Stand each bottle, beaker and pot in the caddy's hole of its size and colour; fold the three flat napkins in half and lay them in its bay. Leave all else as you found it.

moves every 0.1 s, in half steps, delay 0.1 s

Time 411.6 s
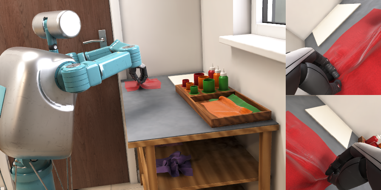C516 R488597663499600500600501507000t512545622i521551624m504555625e482551591 L482605711500600500400500493001t517458619i521444621m504440621e390567694

L496502500t502484494
L496504500t502485494i500512496m500503500
Lt502488495i500512496m500503500
Lt501494498i500509498m500501501
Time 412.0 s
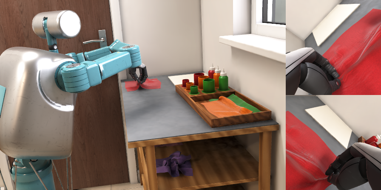C516 R488597663499600500600501507000t512545622i521551624m504555625e482551591 L482605711500600500400500493000t516456620i520443623m504443622e389567694

Lt500499501i500506500m500499502
Lt500502502i500504500
Lt500503502i500503500
L498508500500500502500i500502500m500500501
Lt500503501i501501500
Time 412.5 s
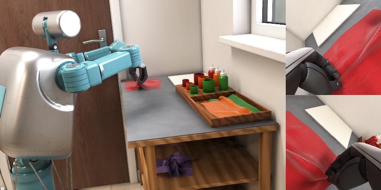C516 R488597663499600500600501507000t512545622i521551624m504555625e482551591 L482605711500600500400500493002t516460622i520444625m504442624e389567694

Lt500503501m500500501
Lt499509502i501493501m500495501
Li500492501m500494501
Li500491501m500493501
Lt500506501i500492501m500494501
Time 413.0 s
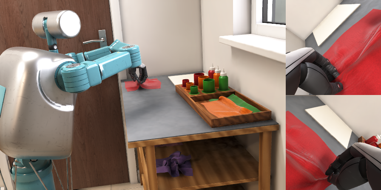C516 R487597663499600500600501507000t512545622i521551624m504555625e482551591 L481605711500600500400500493011t515465624i521440625m504439625e389567694

Lt500506501i500492501m500495501
Lt500507501
Lm500496501
Lt500506501
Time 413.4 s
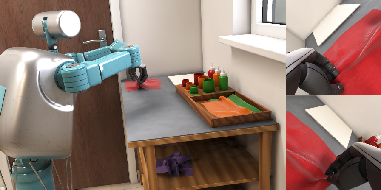C516 R487597663499600500600501507000t512545622i521551624m504555625e482551591 L481605711500600500400500493017t515468624i521436625m504436625e389567694

Lt500506501
hold
Li501497502m499498502
Lt500505502
Lm499499502
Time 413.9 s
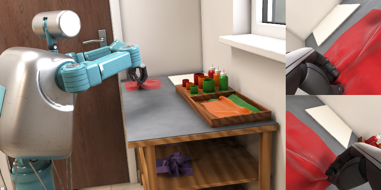C516 R487597663500600500600500507000t512545622i521551624m504555625e482551591 L481605711500600500400500493020t515471624i521436625m504436625e389567694

Lm500499501
Lt500501501
Lt500501500i500498500m500499500
Lt500501500
Lt500500499i500499500
Lm501500500
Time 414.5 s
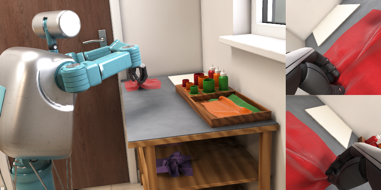C516 R487597663499600500600501507000t512545622i521551624m504555625e482551591 L482605711500600500400500493021t515472625i521436626m504436625e389566694

Lt500499499i499500500
Lt500498500
hold
hold
Lt500499500i500501500m499500500
hold
Lt500498499
Lm500501500
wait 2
Lt500501501i501501500
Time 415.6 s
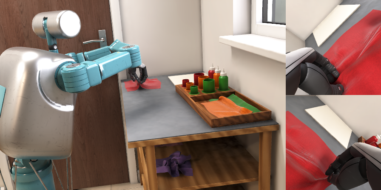C516 R488597663499600500600501507000t512545622i521551624m504555625e482551591 L482605711500600500400500493016t515468624i521437626m504437625e389567694

hold
hold
hold
hold
Lt500501500i500502500
hold
hold
Li499502499
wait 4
Li500499500
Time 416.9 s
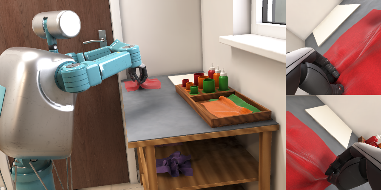C516 R487597663499600500600501507000t512545622i521551624m504555625e482551591 L482605711500600500400500493016t515469624i521438625m505437625e389567694

hold
hold
hold
Lm501500500
hold
hold
hold
hold
Lt499502500i501499501
Lm499500501
hold
hold
Lt500499500
Lm500499500
hold
hold
Li500498500
hold
hold
hold
hold
hold
Li500498501
Lt501500500
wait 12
Lm500500501
hold
Li500497501
hold
hold
hold
Lm500499500
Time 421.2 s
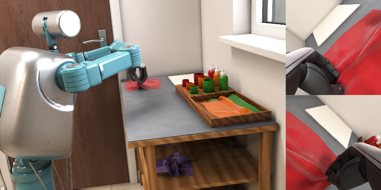C516 R487597663499600500600501507000t512545622i521551624m504555625e482551591 L482605711500600500400500493017t515469624i521438626m504437625e389567695

L500508500
L500506500t500498500i500502500m500503500
Lt500495500i500505500m500505500
Li500506500m500505500
L498506500t500496500i500506500m500506500
Lt500496500i500503499m500506500
Lt499496500m500506500
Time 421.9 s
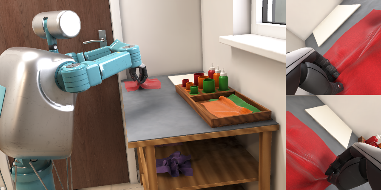C516 R488597663499600500600501507000t512545622i521551624m504555625e482551591 L482604711500600500400500493006t516463624i521441626m504444626e389566694

Lt499496500m500506499
Lt500496500m500502499
Lt500496500
Lt500495500
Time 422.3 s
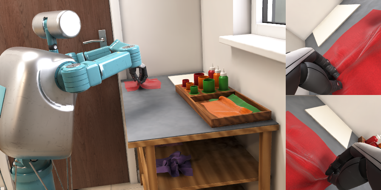C516 R488597663499600500600501507000t512545622i521551624m504555625e482551591 L482605711500600500400500493000t515460625i521442625m504447625e389566694

Lt500494500
hold
Lt501493497i500505499m500502499
Lt502479491i499515495m501509497
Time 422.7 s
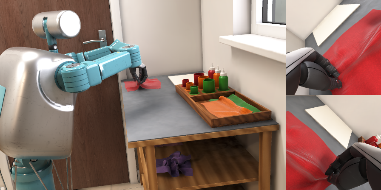C516 R487597663500600500600500507000t512545622i521551624m504555625e482551591 L481604711500600500400500493000t515458626i521441626m504446625e389566694

Lt504467484i498522490m501513494
Lt504464482i498523490m501514494
Lt504464482i496521490
Li494517492
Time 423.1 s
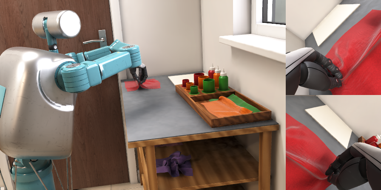C516 R487597663499600500600501507000t512545622i521551624m504555625e482551591 L482605711500600500400500493000t515455625i524447625m504448625e389566694

Li496519491
Li497519490
Li498520490
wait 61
L500502502
L500498502
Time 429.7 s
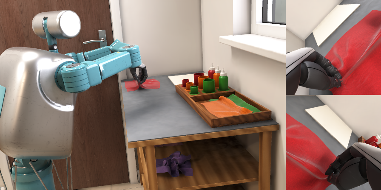C516 R487597663499600500600501507000t512545622i521551624m504555625e482551591 L482605711500600500400500493000t514455625i523446625m504448626e389566694

L500492502
L500486502
L502484500
L504482500
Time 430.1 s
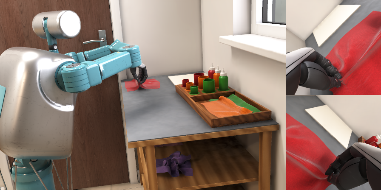C516 R488597663499600500600501507000t512545622i521551624m504555625e482551591 L482603711499600500400499493000t514455625i523446625m504448626e390565694

L504482502
L506482501
L506486499
L504490500
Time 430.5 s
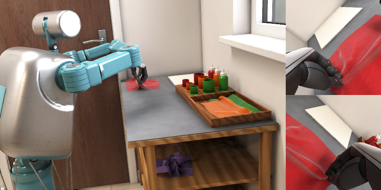C516 R488597663499600500600501507000t512545622i521551624m504555625e482551591 L483599711499600500400499493000t514455625i523446625m504448626e391563694

hold
hold
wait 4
R504496498 L504494496
R510490495500498500500 L509488493500498500500
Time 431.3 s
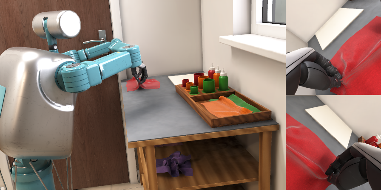C516 R488597663499600500600501507000t512545622i521551624m504555625e482550591 L483598711499600500400499493000t514455625i523446625m504448626e392563693

R517482488500496500500 L517478486
R522474482500496500500 L522472482502496500500
R526468478500496500500 L522464478502494498500
R526464478500494500500 L520462476500494498500
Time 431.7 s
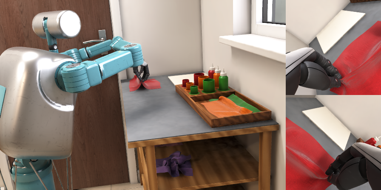C516 R492593660500600500600500509000t512545622i521551624m504555625e486548586 L487593708500600500400500491000t514455625i523446625m504448626e395560692

R522462476500494500500 L516460475500494500500
R520460474500494500500t507525487 L512458473500494500500
R518458474500494500500 L507458471500494500500
R518458474500492500500e517472470 L506458473500494500500
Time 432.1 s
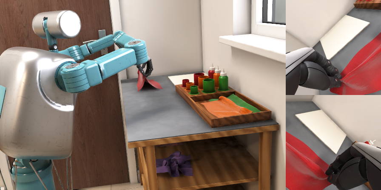C516 R496584655500600500599500514000t512545622i521551624m504555625e491544580 L490584702500600500401500486000t514455625i523446625m504448626e398555690

R516460475498492500500e513462469 L503460472500492500500
R518460472498492500500e513460465 L503460472500492500500
R515466471500492500500e517472462 L501466468500490500500
R517472468500490500500e521482460 L499472464500488500500e498478498
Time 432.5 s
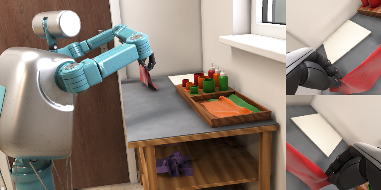C516 R500576650500600500598500519000t512545622i521551624m504556625e494537573 L491576696500600500402500481000t514455625i523446625m504448626e399551689

R515478467500486500500 L494480460500488500500
R515482465500484500500 L492482459500486500500
R515488461500484500500 L490490455500484500500
R517492460498484500500 L488492453500482500500
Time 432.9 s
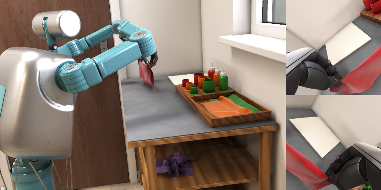C516 R503571642500600500596500529000t512545622i521551624m504556625e499536563 L489571688500600500404500471000t514455625i523446625m504448626e398548689

R515492461498482500500 L486490451500482500500
R515492463500482500500 L488490451500482500500
R515492463500482502500 L487494449500484500500
R515492463500482502500 L487494449500484500500
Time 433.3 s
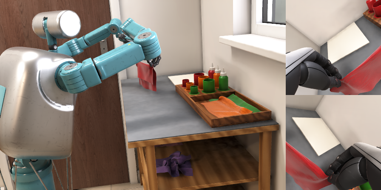C516 R506570634500600500591500541000t511546622i521551624m504556625e503537553 L487569677501600501409501458000t514455625i523446625m504448626e399546688

R515492463500482500500 L487492449498482500500
R515494463498482500500 L489490449498482502500
R513492465498482500500 L489492449500482502500e517480482
R513492465500484500500 L489492449500482500500e518478480
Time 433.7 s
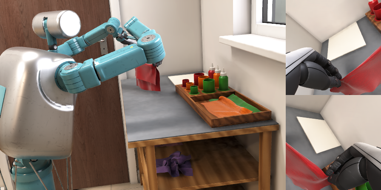C516 R510568625500600500584500554000t511546621i521551624m504556625e506538542 L484568665500600500416500446000t515455625i523446625m504449626e402543685

R513492465500482500500 L489492447500484500500
R513492465500482500500 L489494447500484500500
R513492467500484500500 L489492449500482500500e520474474
R511494469500484500500 L490492453500484502500e516462473
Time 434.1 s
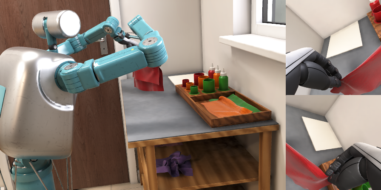C516 R512566618500600500577500563000t511546621i521551624m504556625e507540533 L482566655501600500423501437000t515455625i523446625m504449626e406539681

R508494477500488500500 L493494464500488502500e510464477
R507498485500492502500 L498498478500492500500e507480485
L499498490e501490494
hold
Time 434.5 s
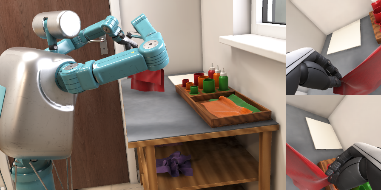C516 R514565614500600500572500569000t511546621i521551624m504556625e507541528 L481565648501600501428501431000t515455625i523446625m504449626e408534677

hold
R500500500
hold
hold
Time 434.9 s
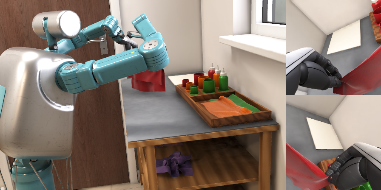C516 R514565614499600500572500569000t511546621i521551624m504556625e507541528 L481565648500600501428501431000t515455625i523446625m504449626e408534677

hold
hold
hold
hold
